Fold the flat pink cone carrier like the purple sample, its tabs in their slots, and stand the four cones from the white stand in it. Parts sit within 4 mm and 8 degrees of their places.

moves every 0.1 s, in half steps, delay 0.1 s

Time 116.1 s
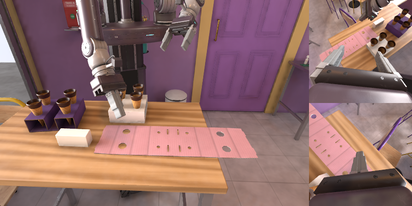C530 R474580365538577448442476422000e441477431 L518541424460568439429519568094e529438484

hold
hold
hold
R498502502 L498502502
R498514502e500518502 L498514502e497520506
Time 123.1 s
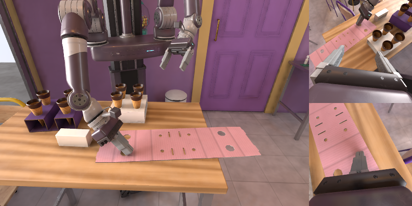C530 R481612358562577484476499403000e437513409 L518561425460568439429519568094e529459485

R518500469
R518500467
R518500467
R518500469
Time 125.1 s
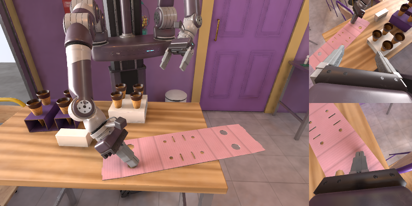C530 R485612347562577484476499403000e439520406 L518561424460568439429519568094e529459485

R503498490
R504498483
R505498479
R506500481
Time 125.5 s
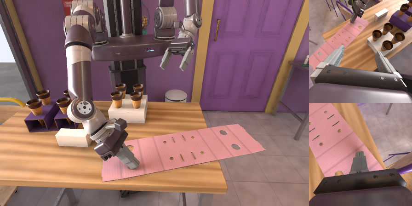C530 R486612345562577484476499403000e439524406 L518561425460568439429519568094e529459485

R504500483
hold
R502502498
hold
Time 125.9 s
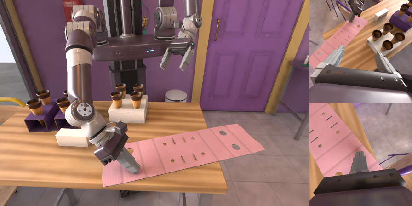C530 R487612342562577484476500403000e439526405 L518561425460568439429519568094e529459485

hold
R500476502 L490508483502498500460
R498452500500502498500 L481520460504498501460
R490444499500512498500 L472532439504496501460
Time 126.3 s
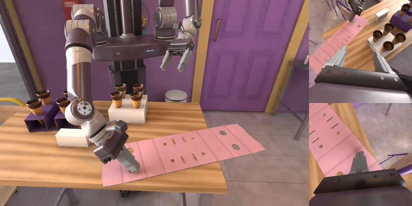C530 R487608341562576484476499403000e439522405 L516563420460569440428518568054e528461481

R478456499500524500500 L466538426504496501460
R468474500500532502500 L462540420506494503460
R464490501500536502500 L459540416506494503500
R464500501500538500500 L461540416504494501500
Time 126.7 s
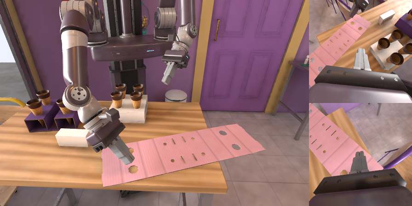C530 R481602341557577471456499410000e438510407 L508572404460571442426513566000e525469468

R464500501500536500500 L461540416504494501500
R462500501500536502500 L461540416506494501500
R464500501498536502500 L461540414506492503500
R464500501498538502500 L461540414504492503500
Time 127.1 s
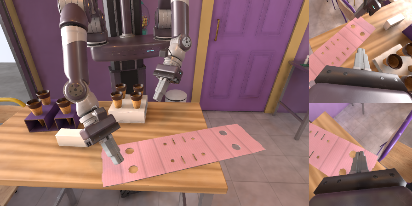C530 R473602340547577456434498425000e437506411 L500581386461573444423508563000e519480455

R464500501500538502500 L461540416504494501500
R462500503500538500500 L461540414504494501500
R464500503498536500500 L461540414504494501500
R464498503498536502500 L463540416504492501500
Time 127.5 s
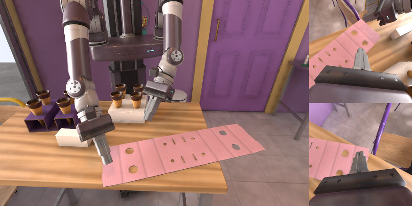C530 R465603340533576445416498446000e437506416 L491590368462575446421504561000e514493443

R464498503500536502500 L463538418504492501500
R468500504500532500500 L466534426504494501500
R474500503500528500500 L474528437502496502500
R480498504500520502500 L482518454500496502500
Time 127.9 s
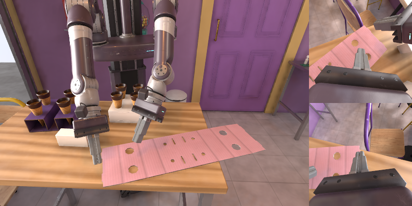C530 R458603340519577439406497467000e437509423 L484598352463577448418501558000e509509436

R488496503500514502500 L488510471
R494496503 L494504487
L500500496500498500500
hold
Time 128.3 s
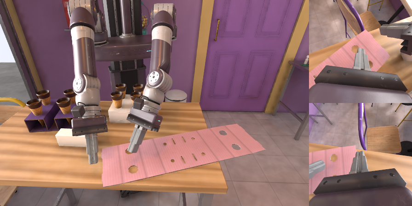C530 R456603340515577438404497473000e437510425 L483600348464577447417500557000e508515435

hold
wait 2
R502498504 L500496504
L503494506
R502496504 L503496508
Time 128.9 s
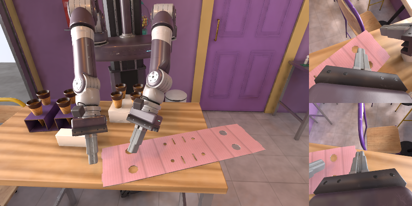C530 R456603340515577438404497473000e437510425 L483600348464577447417500556000e508515435

hold
L500498504
hold
R500504502 L500504504
